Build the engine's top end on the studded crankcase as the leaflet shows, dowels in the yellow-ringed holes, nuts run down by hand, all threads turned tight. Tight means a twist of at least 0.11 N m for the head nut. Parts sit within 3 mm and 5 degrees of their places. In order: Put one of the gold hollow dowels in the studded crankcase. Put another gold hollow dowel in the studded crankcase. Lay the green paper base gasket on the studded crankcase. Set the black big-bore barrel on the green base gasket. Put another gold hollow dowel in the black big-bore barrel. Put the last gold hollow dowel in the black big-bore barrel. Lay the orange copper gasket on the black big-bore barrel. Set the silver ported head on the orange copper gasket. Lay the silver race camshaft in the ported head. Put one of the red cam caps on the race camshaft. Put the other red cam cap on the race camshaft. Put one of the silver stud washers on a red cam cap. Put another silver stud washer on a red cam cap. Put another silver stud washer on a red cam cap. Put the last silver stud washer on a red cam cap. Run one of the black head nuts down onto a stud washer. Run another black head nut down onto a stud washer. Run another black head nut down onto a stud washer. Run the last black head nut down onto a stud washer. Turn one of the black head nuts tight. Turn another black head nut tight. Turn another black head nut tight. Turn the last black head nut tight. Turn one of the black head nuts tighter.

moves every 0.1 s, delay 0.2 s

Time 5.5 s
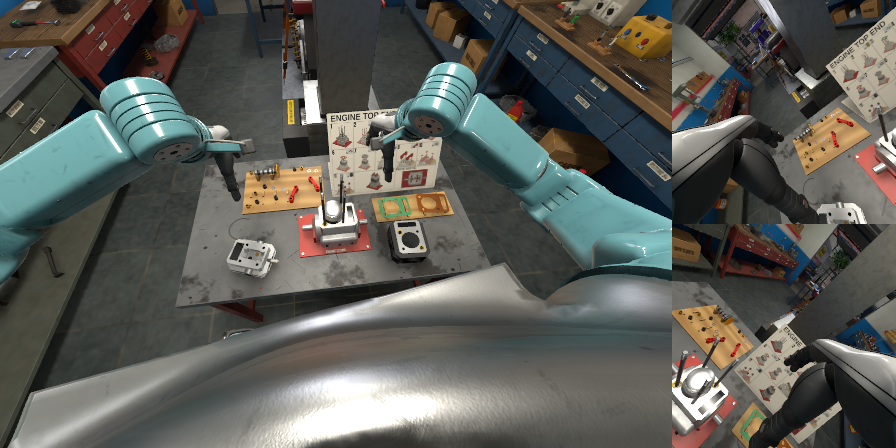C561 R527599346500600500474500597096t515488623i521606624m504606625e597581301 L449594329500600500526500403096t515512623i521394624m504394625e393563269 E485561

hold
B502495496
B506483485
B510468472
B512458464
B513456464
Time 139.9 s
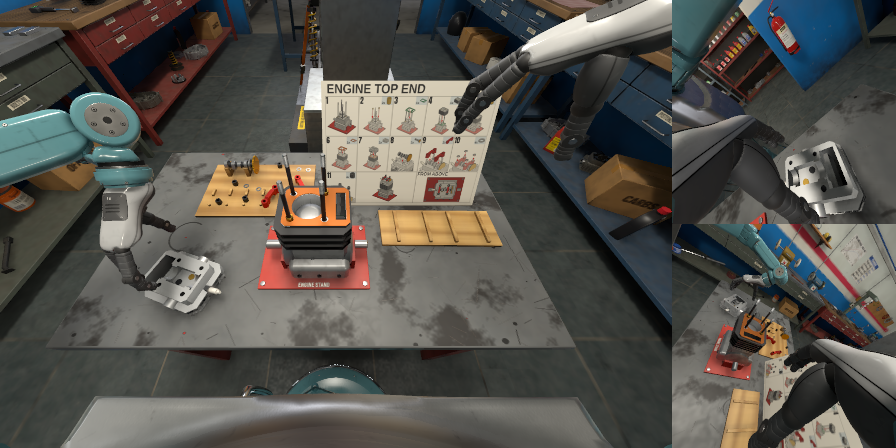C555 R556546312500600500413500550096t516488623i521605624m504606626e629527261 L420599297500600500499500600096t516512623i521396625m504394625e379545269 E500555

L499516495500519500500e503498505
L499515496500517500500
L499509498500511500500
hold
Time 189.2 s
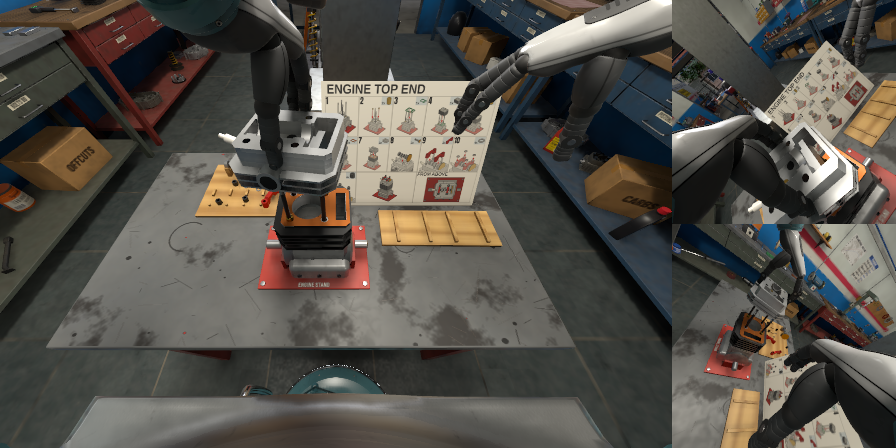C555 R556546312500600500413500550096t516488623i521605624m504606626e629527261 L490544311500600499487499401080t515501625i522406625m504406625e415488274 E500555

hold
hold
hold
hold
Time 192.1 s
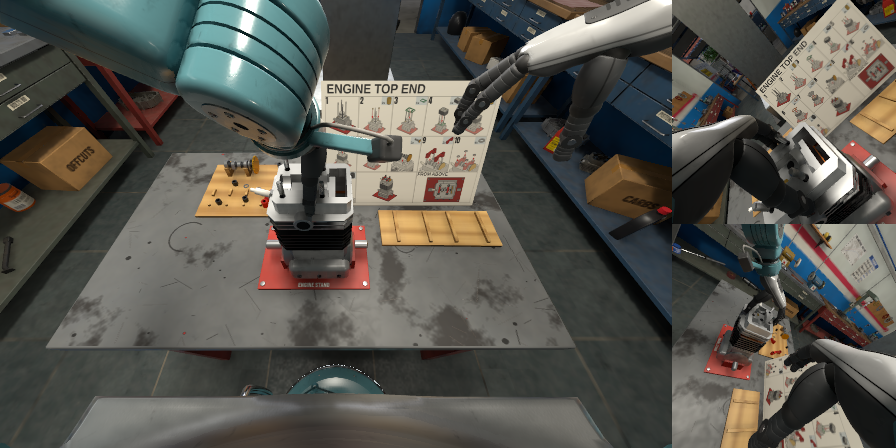C555 R556547312500600500413500550096t516488623i521605624m504606626e629527261 L493567312495600501500501400080t516501625i522406625m505406625e427491283 E500555

Le501502501
L500501499
Lt502463497m500512499
hold
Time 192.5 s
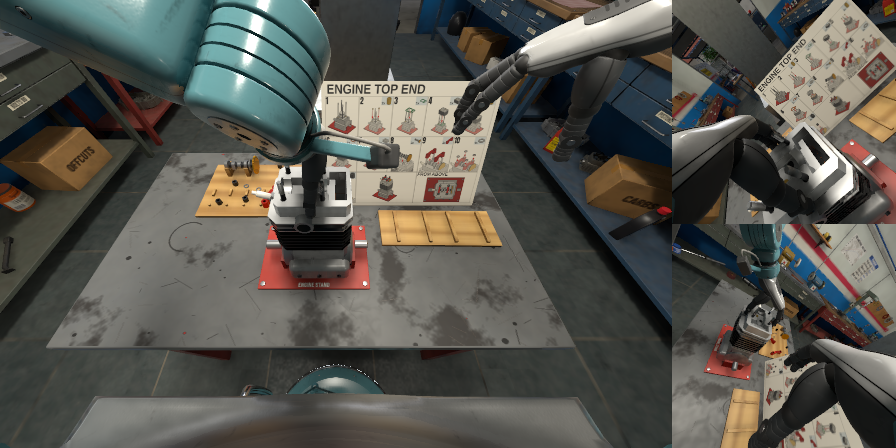C555 R556546312500600500413500550096t516488623i521605624m504606626e629527261 L493568312495600501500501400077t515500625i521408626m505407625e427492283 E500555

L500497500
hold
hold
hold
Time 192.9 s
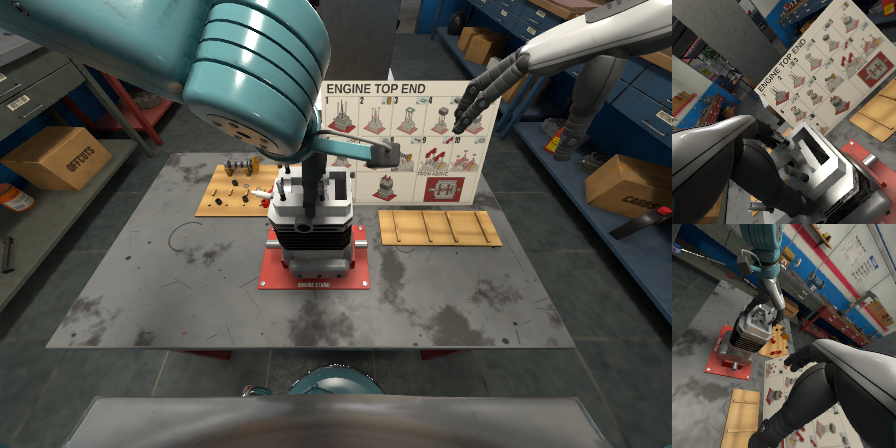C555 R556546312500600500413500550096t516488623i521605624m504606626e629527261 L492568312495600500500500400079t515500625i522407625m505406625e427492283 E500555

L500500500t501467499i499523500m500511500
Lt500486501i500510501m500505500
Lt501500500i500499500m500499500
Lt500501500i500499500m500499500
Lt500501500i500498500m500498500
Lt500501500i500498500m500498500
Lt500503500i500496500m500495500
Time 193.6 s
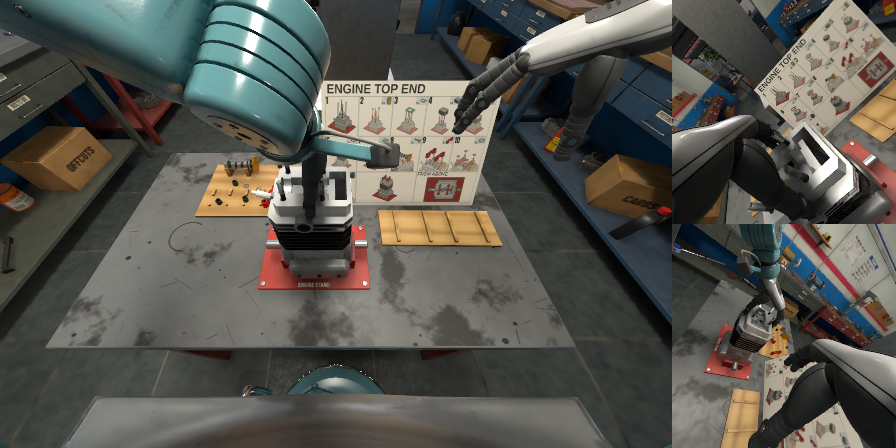C555 R556546312500600500413500550096t516488623i521605624m504606626e629527261 L492568312495600501500501400086t515504625i522404625m504403625e427492283 E500555

Lt500508499i500491499m500490500
hold
hold
hold
hold
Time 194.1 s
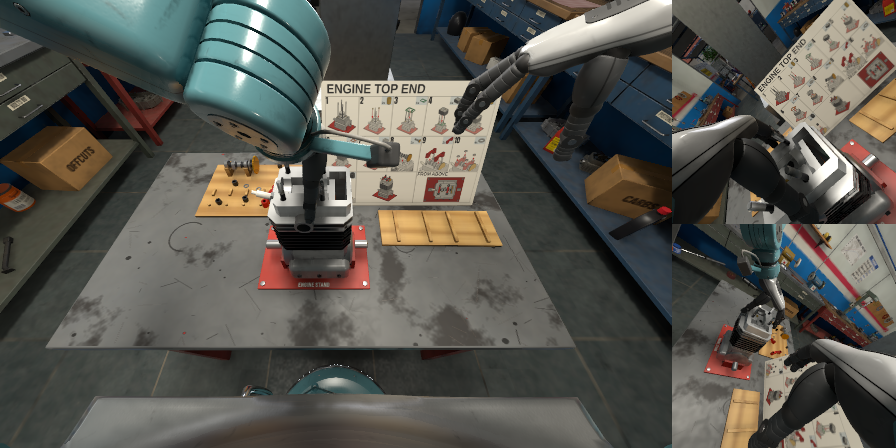C555 R556546312500600500413500550096t516488623i521605624m504606626e629527261 L492568312495600500500500400096t515511623i522395624m504394625e427492283 E500555

hold
hold
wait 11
L500495499
L500488499
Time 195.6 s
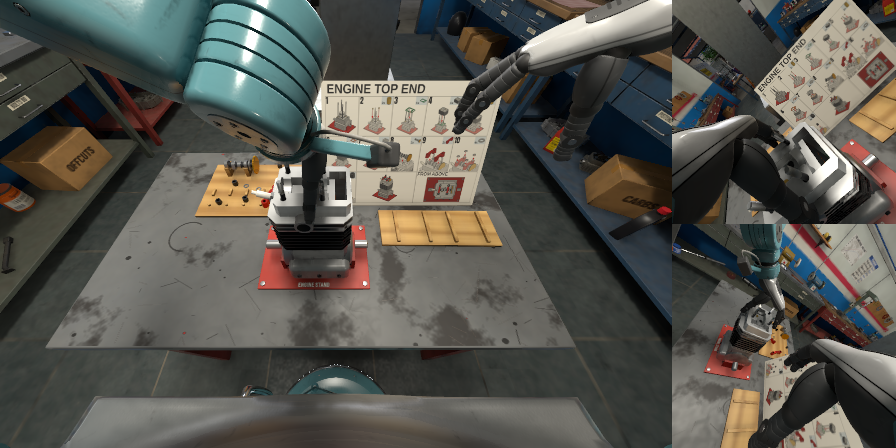C555 R556546312500600500413500550096t516488623i521605624m504606626e629527261 L492568312495600500500500400096t515512623i522395624m504394625e427492283 E500555

L500479499
L500472499
L500469500
L500470500
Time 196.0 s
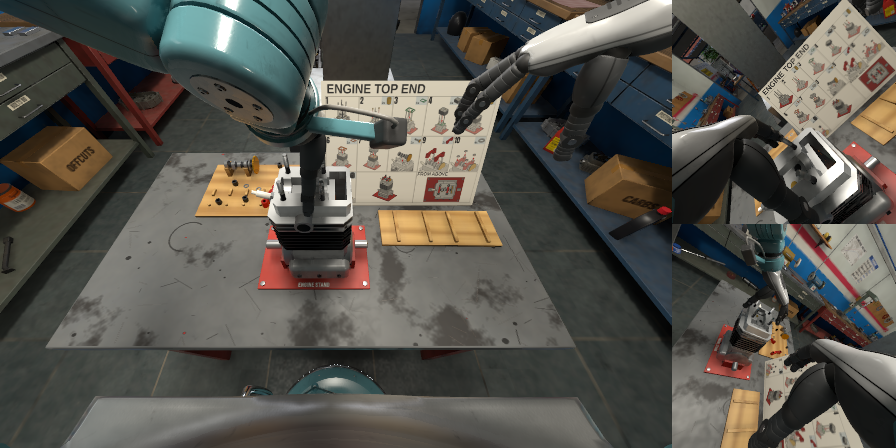C555 R556546312500600500413500550096t516488623i521605624m504606626e629527261 L493560312495600500501500400096t515512623i522395624m504394625e425489280 E500555

L500479500e496493491
Le498496495
hold
hold
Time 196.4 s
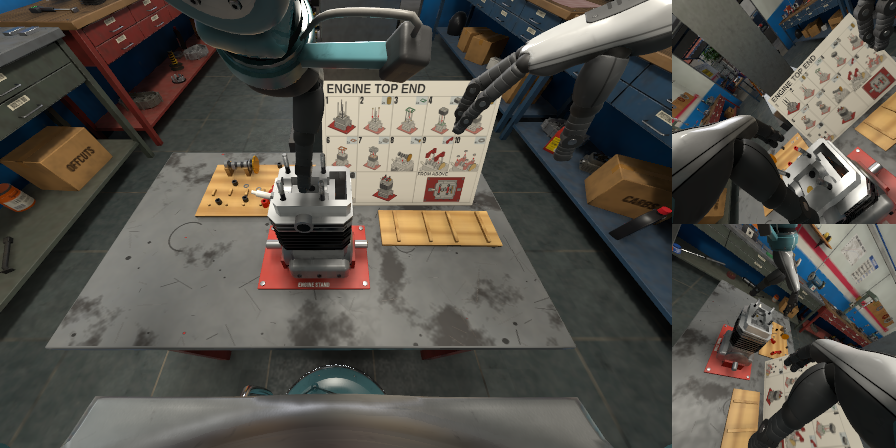C555 R556546312500600500413500550096t516488623i521605624m504606626e629527261 L492551312495600500500500400096t515512623i522395624m504394625e423487277 E500555

L500500500
hold
hold
L500500501
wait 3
Li499500500
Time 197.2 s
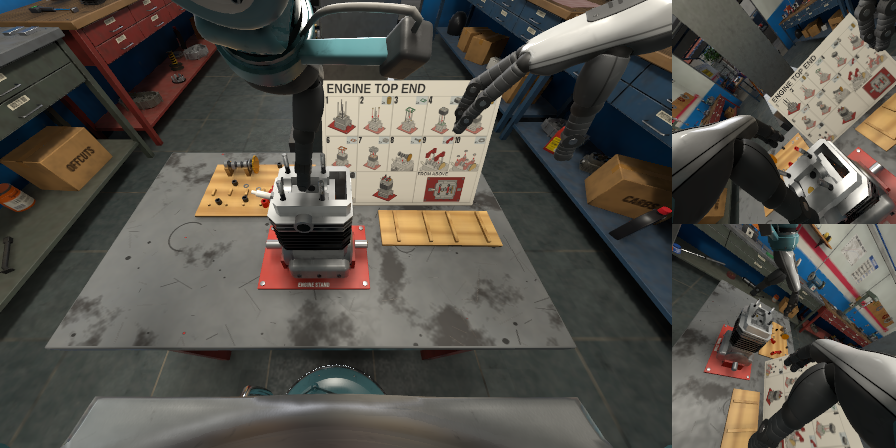C555 R556546312500600500413500550096t516488623i521605624m504606626e629527261 L492551312495600500500500400096t515512623i522395624m504394625e424487277 E500555

Li498500500m500513500
Li496500500m500539491
Li495500499m501557468
Lm502548453
Lm502525458
Li499499500m501507477
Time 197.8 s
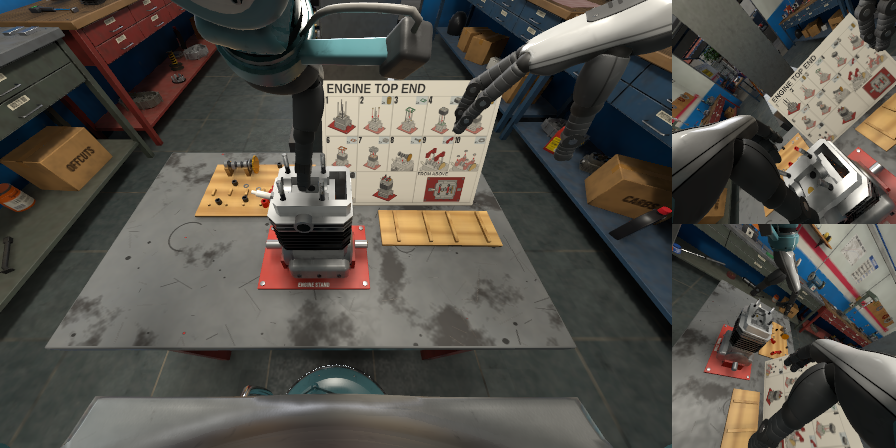C555 R556546312500600500413500550096t516488623i521605624m504606626e629527261 L492551312495600500500500400078t515512623i517395624m504442607e424487277 E500555

hold
hold
hold
L492500510500500499500t500491501i500504501
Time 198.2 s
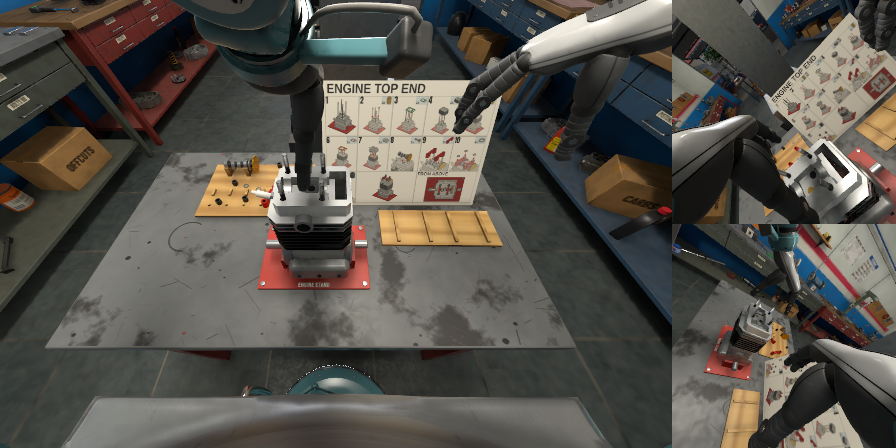C555 R556546312500600500413500550096t516488623i521605624m504606626e629527261 L492551312495600500500500400072t515512623i516394624m506456575e424487277 E500555

L482500521500500498500t500485502i500510502
L473500529500500497500t500484501i500511501
L469501534500500497500t499487500i499513500e470515500
L469510536500500497500t499489500i499512500e472518502
